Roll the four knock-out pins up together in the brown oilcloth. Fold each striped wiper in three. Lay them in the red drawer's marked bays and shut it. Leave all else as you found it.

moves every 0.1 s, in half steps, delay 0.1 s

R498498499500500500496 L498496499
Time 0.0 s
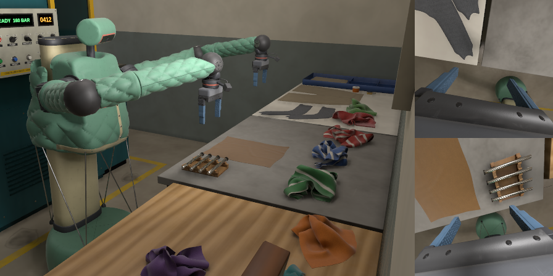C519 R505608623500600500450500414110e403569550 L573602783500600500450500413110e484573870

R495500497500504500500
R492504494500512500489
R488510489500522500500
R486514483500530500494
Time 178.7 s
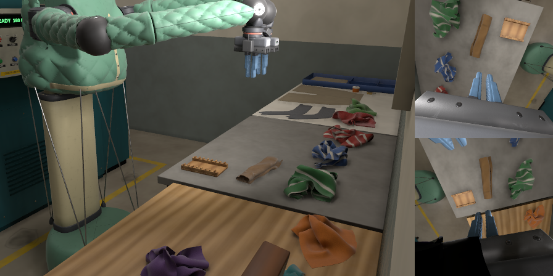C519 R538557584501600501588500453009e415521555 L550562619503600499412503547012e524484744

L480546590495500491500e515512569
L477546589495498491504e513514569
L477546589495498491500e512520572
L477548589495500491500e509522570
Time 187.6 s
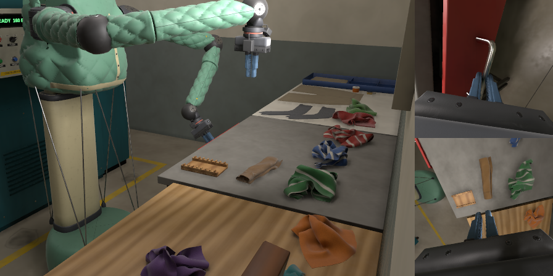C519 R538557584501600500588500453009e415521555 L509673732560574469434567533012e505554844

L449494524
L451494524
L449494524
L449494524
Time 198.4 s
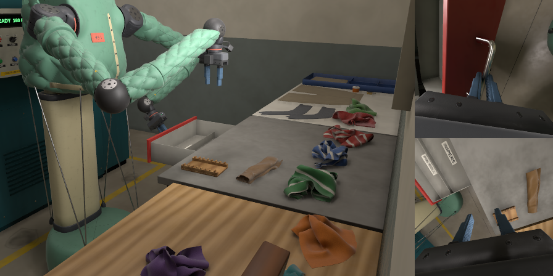C519 R507578649500600500580500440048e421573573 L451673761559575469433567533012e482567864

L564494470
L564494470
L562494470
L564494470
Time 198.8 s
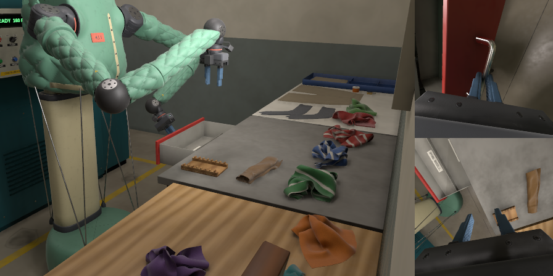C519 R508578649500600500580500440048e421573573 L464673755559575470433566533012e485565862

L562494470
L564494470
L562494470
L564494470
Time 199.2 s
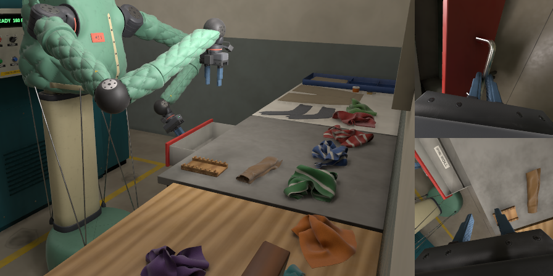C519 R508578649500600500580500440048e421573573 L476673749559575470433566533012e488563860

L564494470
L564494470
L564494470
L564494470
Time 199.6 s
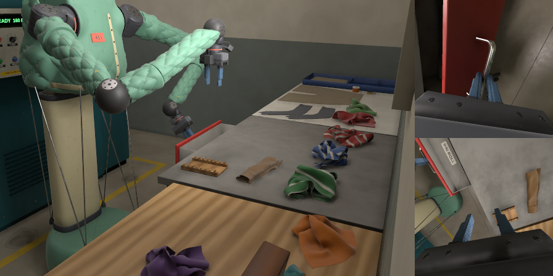C519 R508578649500600500580500440048e421573573 L488673743559575470433566533012e490563858

L565494467
L562494470
L562494470
L564494470
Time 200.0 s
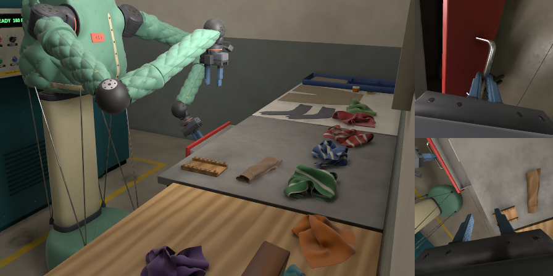C519 R508578649500600500580500440048e421573573 L501673736559575470433566533012e494562854

L564494470
L563494468
L563494468
L554494473
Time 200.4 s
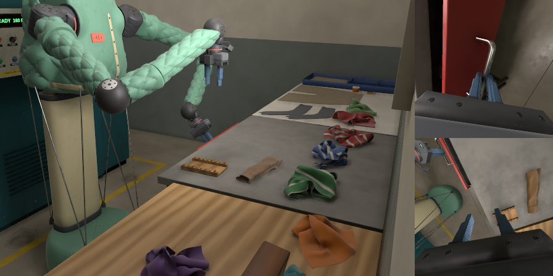C519 R507578649500600500580500440048e421573573 L512673731559575470433566533012e496563851

L542494479
L526494488
L511494495
hold
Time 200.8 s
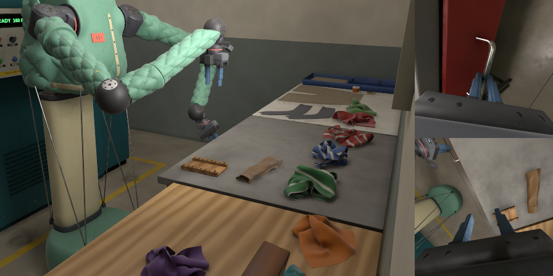C519 R508578649500600500580500440048e421573573 L521673726559575470433566533012e498563848

hold
L502494499
L503494497
L507494496
L509494495
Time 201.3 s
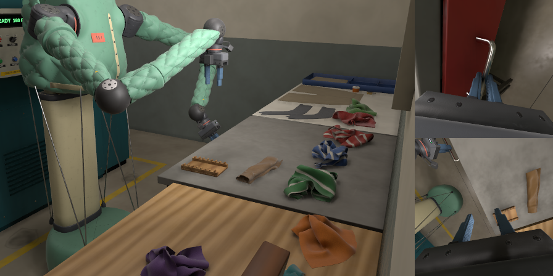C519 R507578649500600500580500440048e421573573 L522673726559575470433567533012e499563848

L509494495
L507494496
L507494496
L509494495
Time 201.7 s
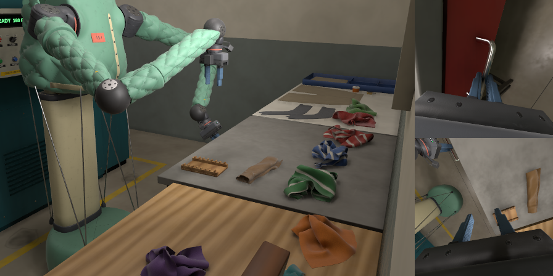C519 R508578649500600500580500440048e421573573 L523673725559575470433567533012e499563847

L509494495
L509494495
L507494496
hold
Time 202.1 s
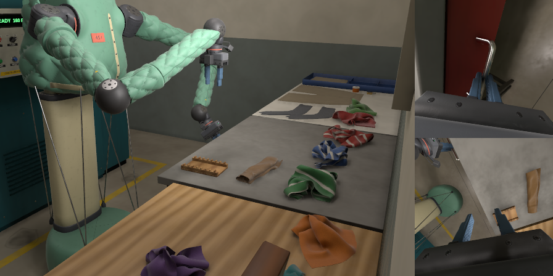C519 R507578649500600500580500440048e421573573 L525673725559575470433567533012e499563847

hold
L498496501500500500500
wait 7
L498496501500500500522
hold
hold
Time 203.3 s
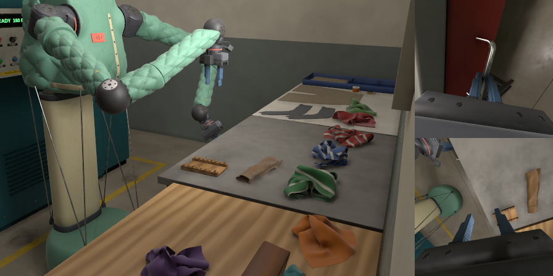C519 R508578649500600500580500440048e421573573 L525673725559575470433567533029e499563847

hold
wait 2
L492486500501500498500
L485476505
L476464511501502498500
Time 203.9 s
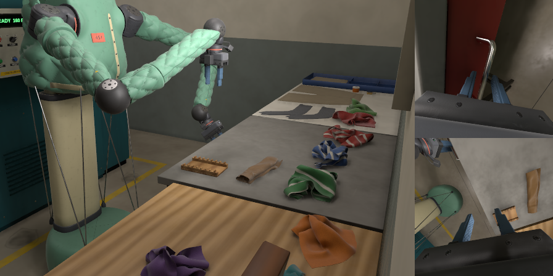C519 R508578649500600500580500440048e421573573 L524672725560574470433567533034e499563848

L469456516
L467452516499500498500
L469450516
L474444518503500503500
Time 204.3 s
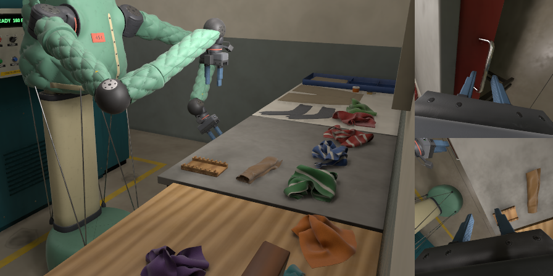C519 R507578649500600500580500440048e421573573 L519665727560574469434567534034e497559852

L477434522505500509500
L483418526510500518500
L486408529511500524500e489430533
L490404528512500526500
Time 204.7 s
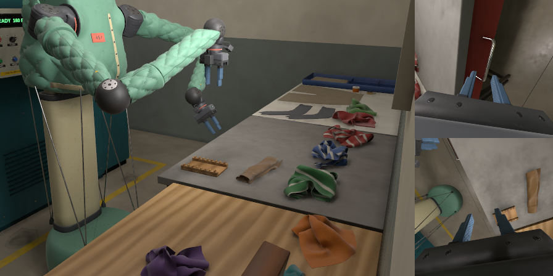C519 R508578649500600500580500440048e420573573 L515649733554580473429560537034e493547861

L494402529514500525500
L503404529515500527500
L511406528513498527500
L528412523510488524500
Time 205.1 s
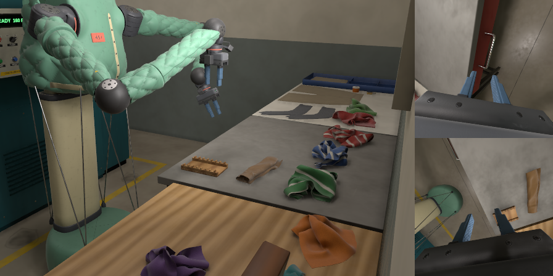C519 R507578649500600500580500440048e420573573 L515630739538591481419542541034e488535868

L543426516506478521503
L560438513503472518500
L572444509501470516500
L578446507501468516500
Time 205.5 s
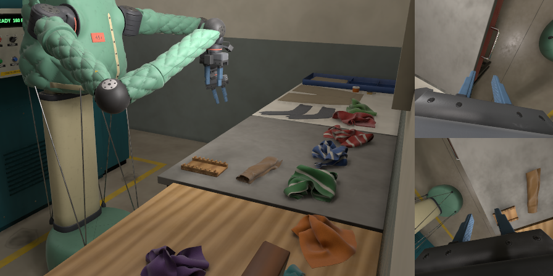C519 R508578649500600500580500440048e420573573 L525616743526596490409528529037e489531868

L578446507503468516500
L578446507502468514500e532488469
L575448506502468514500
L577444506502468514503
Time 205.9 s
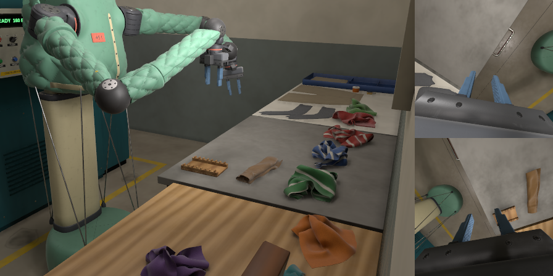C519 R508578649500600500580500440048e420573573 L539607744518598495402518510037e492529865

L575446506503470516500
L575446506503468516500
L575448506502468514500
L558458505501476510500
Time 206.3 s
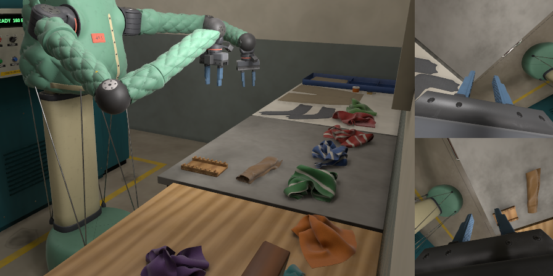C519 R508578649500600500580500440048e421573573 L556596745507600499401507488040e497527860

L537470503500484506500
L515482502501492504500
hold
L498496499
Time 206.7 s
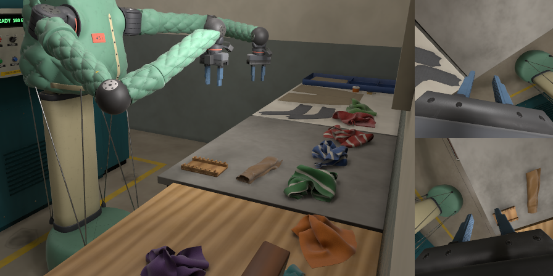C519 R508578649500600500580500440048e421573573 L565590746501600500403501475040e501526856

hold
hold
B502502500
B505506500
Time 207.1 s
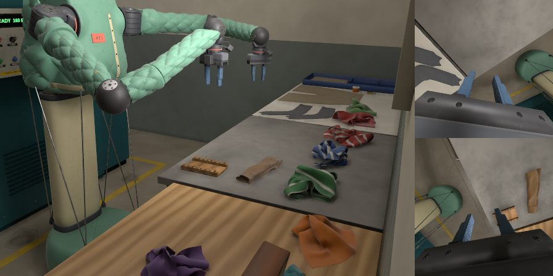C519 R508578649500600500580500440048e421573573 L565590746501600501403501475040e501526856

B509510500
B512514500
B516518500
B520522500
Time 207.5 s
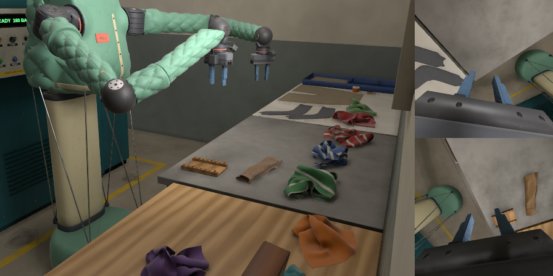C519 R515578652500600500580500440048e428573575 L572590748501600501403501475040e508527858

B523526500
B525529500
B528531500
B530534500
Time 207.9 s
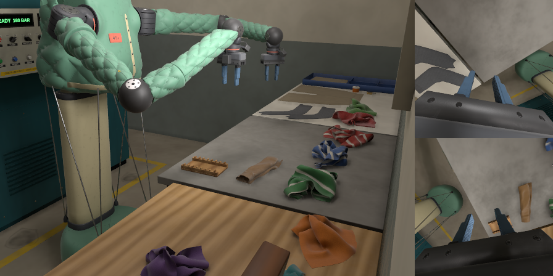C519 R527578656500600500580500440048e438573579 L585590753501600500403501475040e519527861

B532537500
B533538499
B535539500
B536540500
